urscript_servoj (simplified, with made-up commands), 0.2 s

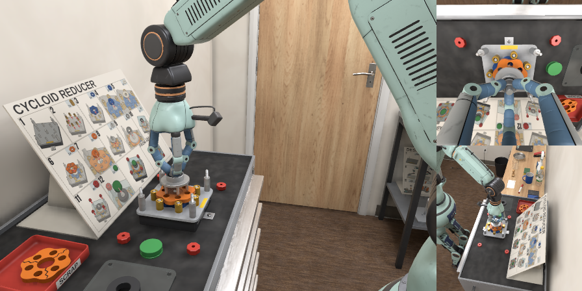R joints 20 21 96 2 59 -82, 467 -170 1072, 0 0 -100, 50 87 0, 14, tips 0 -14 145, 13 7 145, -13 7 146. Torso joints 304. Base. Camera 222 431 1380, 22 -90 -37, -97 -24 0
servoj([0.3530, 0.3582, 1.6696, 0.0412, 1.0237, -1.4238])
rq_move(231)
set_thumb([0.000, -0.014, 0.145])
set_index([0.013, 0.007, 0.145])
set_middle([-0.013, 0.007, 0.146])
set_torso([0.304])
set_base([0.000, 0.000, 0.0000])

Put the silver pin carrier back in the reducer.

servoj([0.3511, 0.3729, 1.6803, 0.0358, 1.0055, -1.4225])
rq_move(254)
set_thumb([0.000, 0.003, 0.135])
set_index([-0.010, -0.005, 0.129])
set_middle([0.010, -0.006, 0.129])
